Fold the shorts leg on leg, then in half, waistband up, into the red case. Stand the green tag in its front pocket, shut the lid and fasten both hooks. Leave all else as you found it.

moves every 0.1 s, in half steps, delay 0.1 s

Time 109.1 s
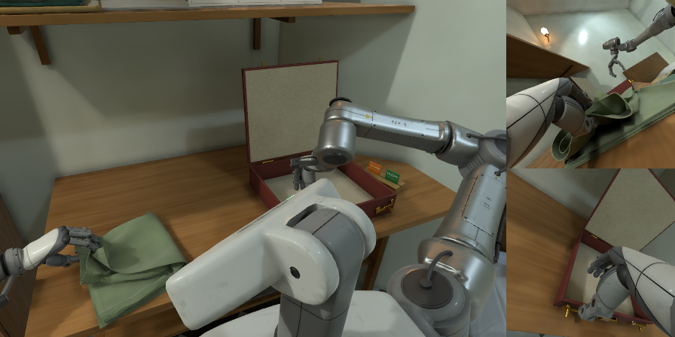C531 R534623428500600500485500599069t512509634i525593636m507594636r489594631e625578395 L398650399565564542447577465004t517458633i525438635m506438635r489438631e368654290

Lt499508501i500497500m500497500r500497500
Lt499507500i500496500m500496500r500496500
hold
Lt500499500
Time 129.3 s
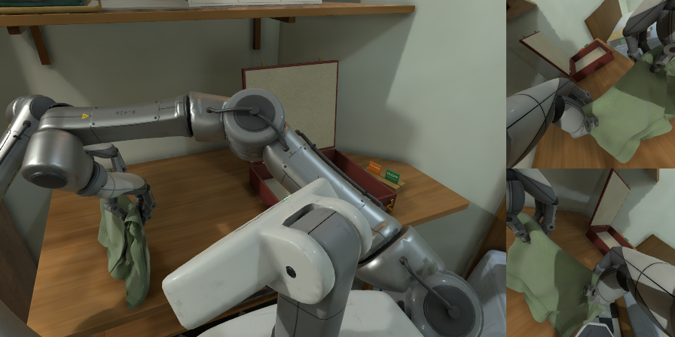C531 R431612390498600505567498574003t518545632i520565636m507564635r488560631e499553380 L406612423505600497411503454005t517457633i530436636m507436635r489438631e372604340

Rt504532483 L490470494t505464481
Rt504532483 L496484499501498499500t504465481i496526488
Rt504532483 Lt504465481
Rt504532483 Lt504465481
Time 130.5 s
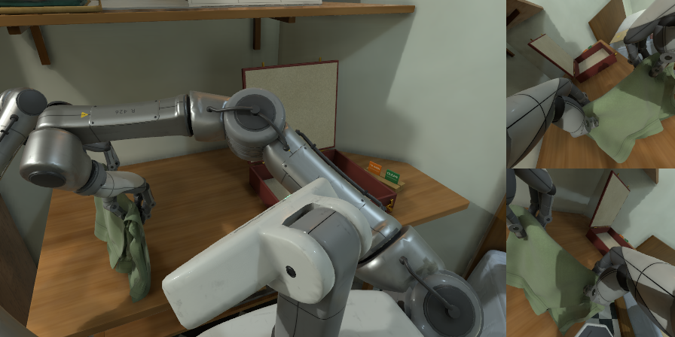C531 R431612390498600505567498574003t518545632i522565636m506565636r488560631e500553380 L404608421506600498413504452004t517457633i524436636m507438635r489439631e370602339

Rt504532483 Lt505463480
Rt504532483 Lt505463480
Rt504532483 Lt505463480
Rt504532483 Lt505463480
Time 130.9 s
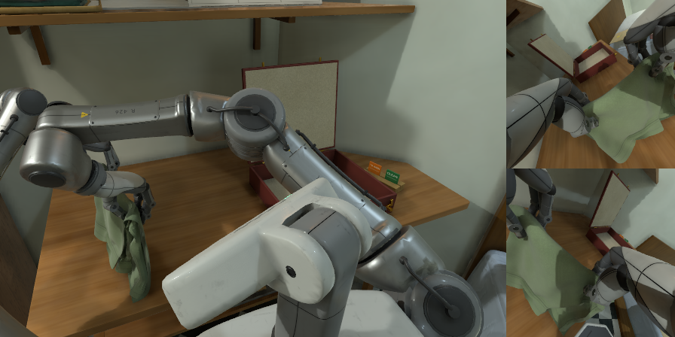C531 R431612390498600505567498574003t518545632i522565636m506565636r488560631e500553380 L404608421506600498413504452004t517457633i524436636m507438635r489439631e371602339

Rt504532483 Lt505463480
R507492498500496497500t504532483 L503496503501496501500t505463480
R513480501501490496500t504532483 L507500504500492503500t505463480
R519474506500490497500t504532483e517472493 L512494505500490503500t505463480
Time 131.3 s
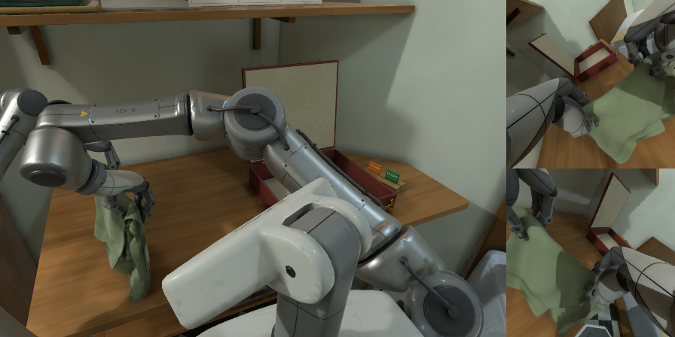C531 R432610390499600505564496576003t518545632i522565636m506565636r488560631e500551379 L405609422505600498414504449004t517457633i524436636m507438635r489439631e370602339

R525472511499492499500t504532483e522464490 L516482509501492501500t505463480
R529472515501492499500t504532483e527464494 L520472510501492499500t505463480
R532470521501492499500t504532483e531462495 L525470511501492499500t505463480
R534470522501490499500t504532483e535460494 L525470511503490500500t505463480
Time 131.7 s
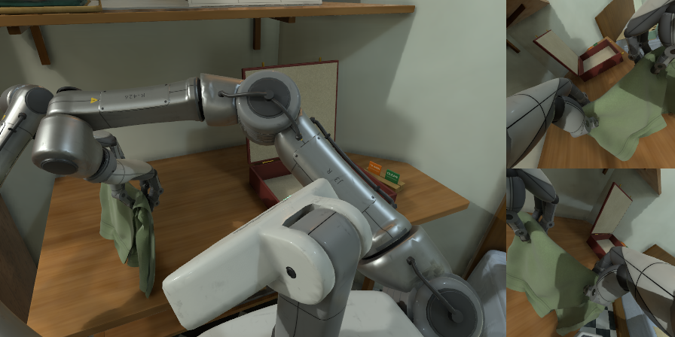C531 R436606394500600506560496580003t518545632i521565636m506565636r488560631e505545378 L408605424506600498417504445004t517457633i523436636m507438635r489439631e371601340

R535472521501490499500t504532483e535462494 L523472510503488500500t505463480
R534474519501488499500t504532483e535464491 L520472507503488497500t505463480
R531476519503488500500t504532483e534470495 L519476506503488497500t505463480
R531478519503486500500t504532483 L517478505504486498500t505463480
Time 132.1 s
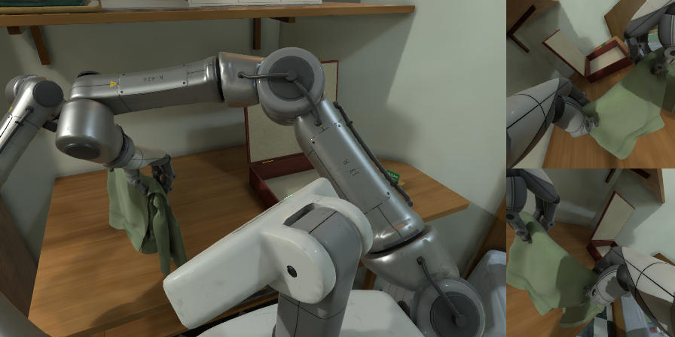C531 R443600398500600507553494585003t518545632i521565636m506565636r488560631e513536376 L413600426507600500422506438004t517457633i523436636m507438635r489439631e373598342

R531478519503486497500t504532483 L516480503504486498500t505463480
R529480518503486497500t504532483 L516480500503484497500t505463480
R529482518504484498500t504532483 L516482500503484497500t505463480
R529482518503484500500t504532483 L514482499504484498500t505463480e495494490
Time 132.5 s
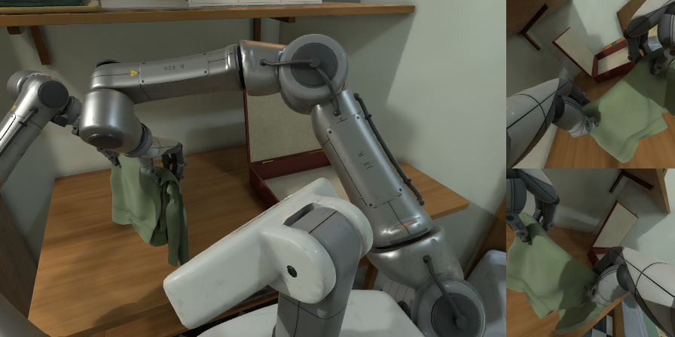C531 R450596404500600509542491591003t518545632i521565636m506565636r488560631e524530378 L416596427509600503431508429004t517457633i523436636m507438635r489439631e372597341

R528482520503484500500t504532483 L515482498504482498500t505463480e494490489
R527484518504482498500t504532482 L513482498503482497500t505463480
R527486518504482498500t504532482 L513484498503482497500t505463480
R527486518503482500500t504532483 L514488496504482498500t505463480
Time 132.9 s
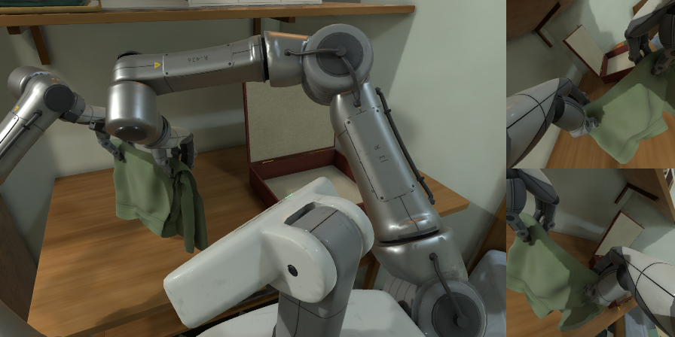C531 R454593408500599512531489595003t518545632i521565636m506565636r488560631e531528380 L418593427510599506440511421004t517457633i523436636m507437635r489439631e371595339

R527486518503482500500t504532483 L515486495504482498500t505463480
R524486518503484500500t504532483 L515486495501482499500t505463480
R522488517503484500500t504532482 L514488493503482500500t505463480
R524490516503482500500t504532482e538510520 L515490495503484500500t505463480
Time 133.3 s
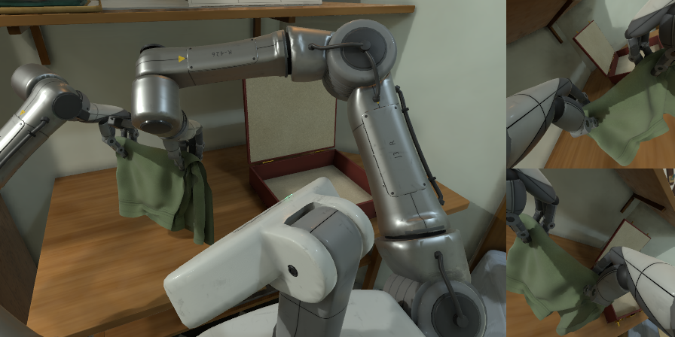C531 R459591412498599513518487598003t518545632i521565636m506565636r488559631e540527383 L421590427510599509451513414004t517457633i523436636m507438635r489439631e370594337

R524488516503484500500t504532482 L515490495501484499500t505463480
R524488518501484499500t504532483 L517490496501484499500t505463480
R524490518500484500500t504532483 L515490495503482500500t505463480
R522492517501484501500t504532483 L517490493503482500500t505463480
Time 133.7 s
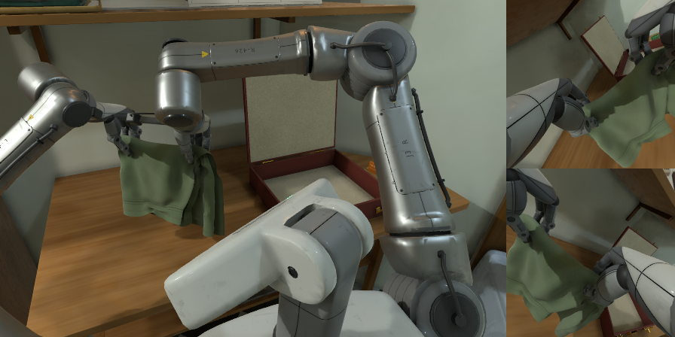C531 R464589417497599514504486599003t518545632i521565636m506565636r488559631e551528387 L424589426509599512465515408004t517457633i523436636m507437635r489439631e370592336

R521490516501484501500t504532483 L517490493503484500500t505463480
R521490516501484501500t504532482 L517490493500484500500t505463480
R522492517501484501500t504532482 L517490493500484500500t505463480
R522492517501484499500t504532483 L519490493501484501500t505463480
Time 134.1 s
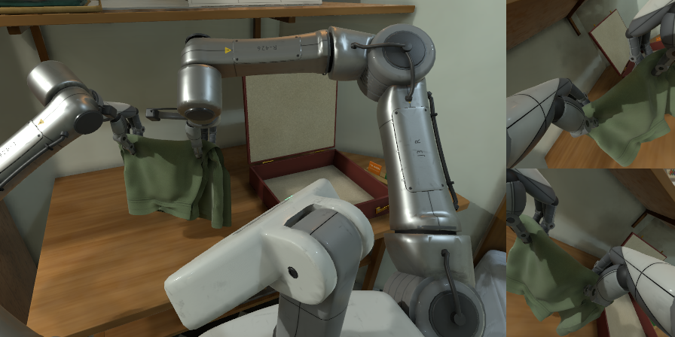C531 R468587421495599515491485598003t518545632i521565636m506565636r488559631e560529390 L427587425508599514476516404004t517457633i523436636m507437635r489439631e370590337

R519490517501484499500t504532483 L519492493501484501500t505463480
R518490516501484501500t504532483 L517492493503484500500t505463480
R519494514501484501500t504532482 L517492493501484499500t505463480
R519494514501484501500t504532482 L519492493500484500500t505463480
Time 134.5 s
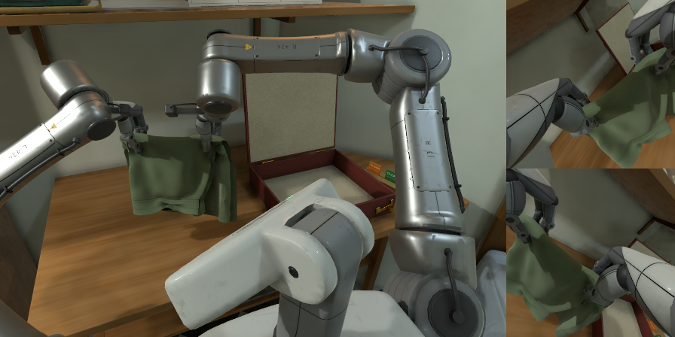C531 R471586425493599515481484597003t518545632i521565636m506565636r488559631e566531392 L430586424507598516487517402004t517457633i523436636m507438635r489439631e371589338

R518492516501484501500t504532483 L519492493501484501500t505463480
R518494516500484500500t504532483 L521494492501482501500t505463480
R515494516500484500500t504532483 L519494490500484500500t505463480
R515494516500484503500t504532483 L518494492500484500500t505463480
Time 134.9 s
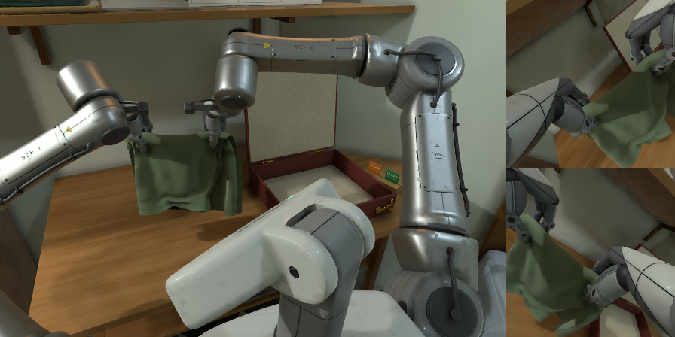C531 R475585428492599515469484594003t518546632i521565636m506565636r488559631e573534394 L434585423504598518500518402004t517457633i523436636m507438635r489439631e373587340

R515496513500482503500t504532483 L518496492500484500500t505463480
R513496512500484500500t504532483 L518496492500484500500t505463480
R510496509500488500500t504532482 L517496493500486500500t505463480
R507496507500490500500t504532482 L511496494500490503500t505463480
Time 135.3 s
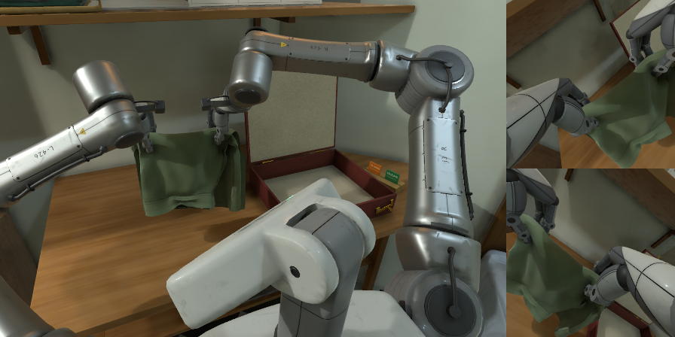C531 R477585432490599514458483589003t518546632i521565636m506565636r488559631e580538396 L438585422503598518511518402004t517457634i523436636m507438635r489439631e375584343

R504498504500492500500t504532482 L508496494500494503500t505463480
R504498501t504532483 L507496495500496500500t505463480
Rt504532483 Lt505463480
Rt504532482 Lt505463480
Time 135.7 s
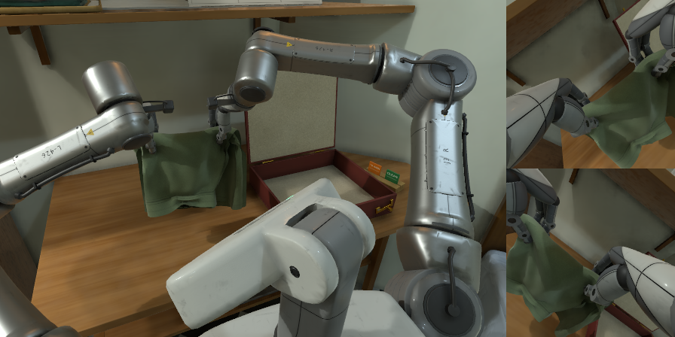C531 R478585433489599513454483587003t518546632i521565636m506565636r488559631e582540397 L439584421501598518515518403004t517457634i523436636m507438635r489439631e377583344

Rt504532482i500474489 Lt505463480
Rt504532482 Lt505463480
Rt504532483 Lt505463480
Rt504532482 Lt505463480
Rt504532482 Lt505463480
R501494499t504532482e499496501 L500494497t505463480e497494497
R501480499t504532482e499482501 L500482497t505463480e497480497
R503464497t504532482e499468501 L501464496t505463480e500468500
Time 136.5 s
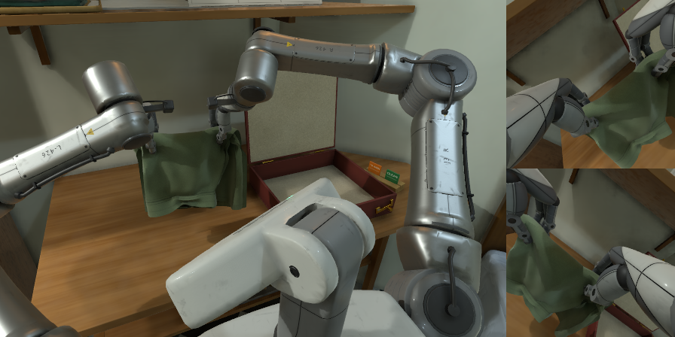C531 R478585433489599513454483587003t518545632i520565636m506564635r488559631e583539397 L439584421501598518515517403004t517457634i523436636m507438635r489439631e377582344

R503456497t504532482e499462501 L503456497t505463480e501462501
R503458497t504532482e497464503 L503458497t505463480e500464503
R501470499t504532482e499472504 L501470499t505463480e500474503
Rt504532482 L501486499t505463480
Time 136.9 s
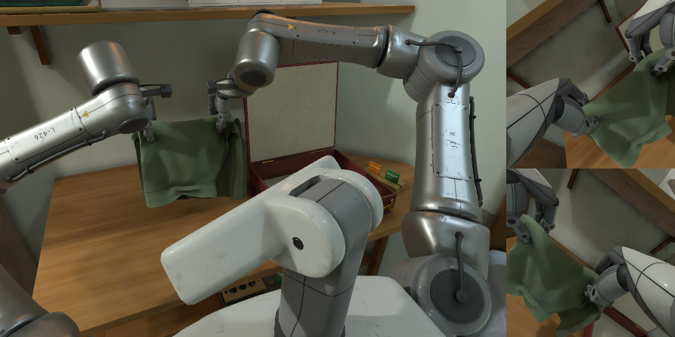C531 R478575433489599513454483587003t518545632i520565636m506564635r488559631e583530397 L439575421501598518515518403004t517457634i523436636m507438635r489439631e377572344

Rt504532482 Lt505463480
Rt504532482 Lt505463480
Rt504532482 L500494497t505463480
Rt504532482 Lt505463480
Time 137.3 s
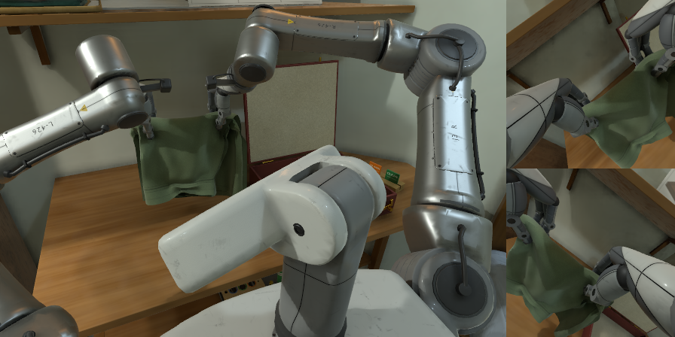C531 R478575433489599513454484587003t518545632i520565636m506564635r488559631e582529397 L439575421501598518515517403004t517457634i523436636m507438635r489439631e377572344

Rt504532482 Lt505463480
Rt504532482 Lt505463480
Rt504532482 L501498499t505463480 B500496500
Rt504532482 Lt505463480 B501487499
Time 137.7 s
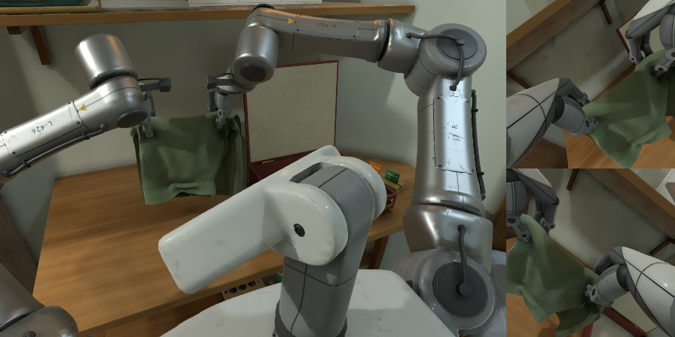C531 R478575433489599513454483587003t518545632i520565636m506564635r488559631e582529397 L439574421501598518515518403004t517457634i523436636m507438635r489439631e377572344

Rt504532482 Lt505463480 B501474497
Rt504532482 Lt505463480 B501462496
Rt504532482 Lt505463480 B502452495
Rt504532482 Lt505463480 B502444494
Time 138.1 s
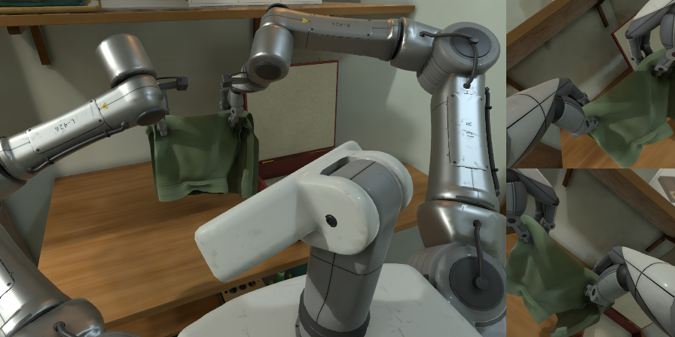C531 R488575437489599513455483588003t518545632i520565636m506564635r488559631e594530400 L449575425502598518515518403004t517457634i523436636m507438635r489439631e387572349

Rt504532482 Lt505463480 B502440494
Rt504532482 Lt505463480 B503439494
Rt504532482 Lt505463480 B503440493
Rt504532482 Lt505463480 B502444494
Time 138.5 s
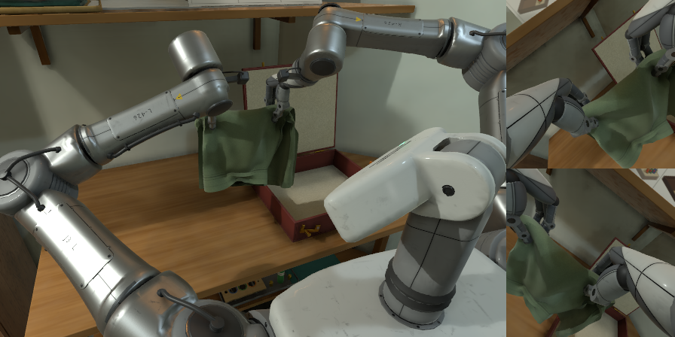C531 R519575448489599513457483589003t518545632i520565636m506564635r488559631e626529409 L480574437502598518513518402004t517457634i523436636m507438635r489439631e419572363

Rt504532482 Lt505463480 B502452495
Rt504532482 Lt505463480 B502461496
Rt504532482 Lt505463480 B501473497
Rt504532482 Lt505463480 B500486498
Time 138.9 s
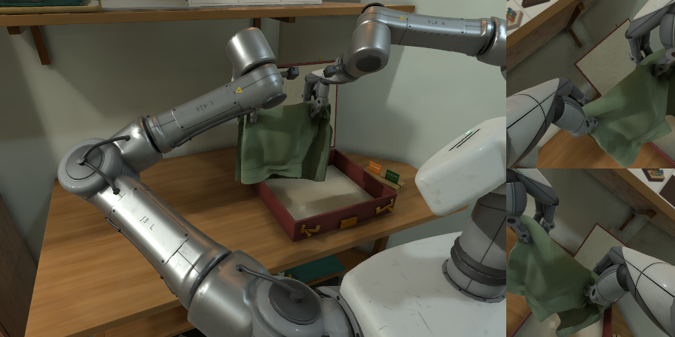C531 R539575454489599513458483589003t518545632i520565636m506564635r488559631e642529413 L500574444501598518511517402004t517457634i523436636m507438635r489439631e434572369

Rt504532482 Lt505463480
Rt504532482 Lt505463480
Rt504532482 Lt505463480
Rt504532482 Lt505463480
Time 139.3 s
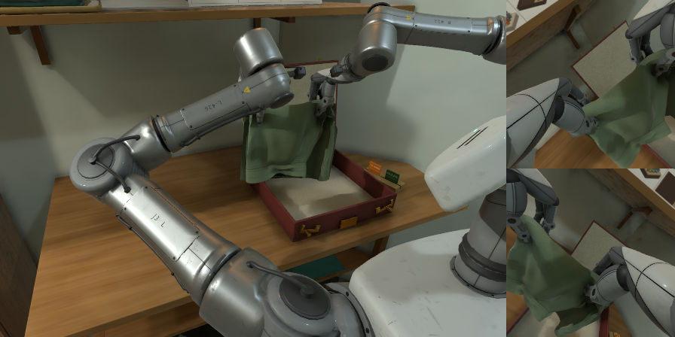C531 R541575455490599514458483589003t518545632i520565636m506564635r488559631e645529414 L502575445502598518511518402004t517457634i523436636m507438635r489439631e437572371

Rt504532482 Lt505463480
Rt504532482 Lt505463480
Rt504532482 Lt505463480
Rt504532482 Lt505463480
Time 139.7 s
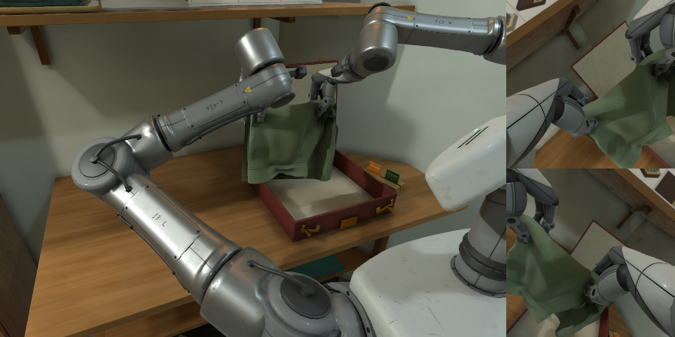C531 R542575455490599513458484589003t518545632i520565636m506564635r488559631e646529414 L503575445502598518511517402004t517457633i523436636m507438635r489439631e437572371

Rt504532482 Lt505463480
Rt504532482 Lt505463480
Rt504532482 Lt505463480
Rt504532482 Lt505463480
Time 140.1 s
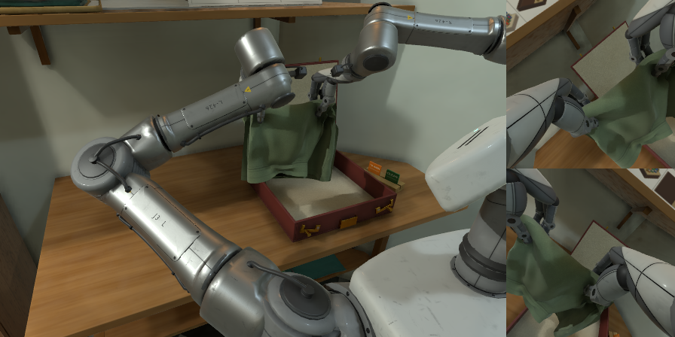C531 R542575455490599513458483589003t518545632i520565636m506564635r488559631e646529414 L503575445502598518511517402004t517457633i523436636m507438635r489439631e437572371

Rt504532482 Lt505463480
Rt504532482 Lt505463480
Rt504532482 Lt505463480
Rt504532482 Lt505463480
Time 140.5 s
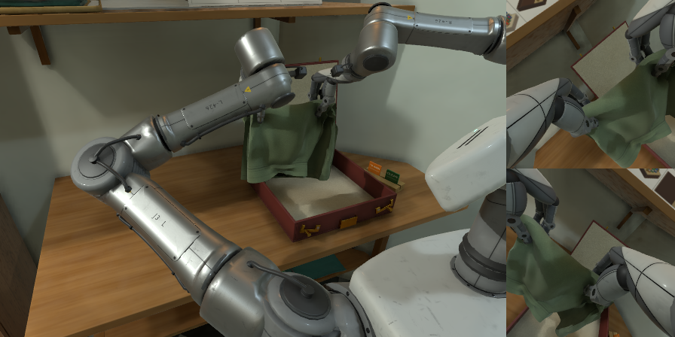C531 R542575455490599513458483589003t518545632i520565636m506564635r488559631e646529414 L503574445502598518511518402004t517457633i523436636m507438635r489439631e437572371

Rt504532482 Lt505463480
Rt504532482 Lt505463480
Rt504532482 Lt505463480
Rt504532482 Lt505463480
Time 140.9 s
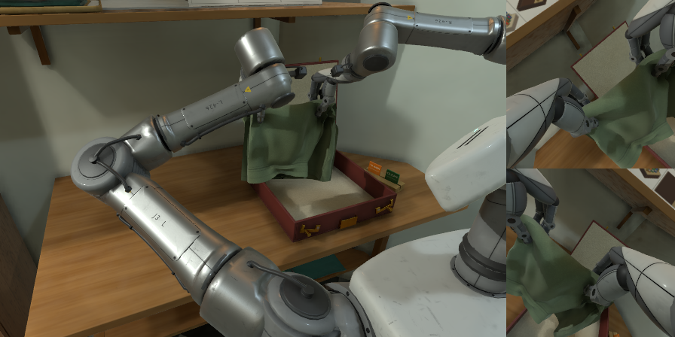C531 R542575455490599513458483589003t518545632i520565636m506564635r488559631e646529414 L503574445502598518511517402004t517457633i523436636m507438635r489439631e437572371

Rt504532482 Lt505463480
Rt504532482 Lt505463480
Rt504532482 Lt505463480
Rt504532482 Lt505463480
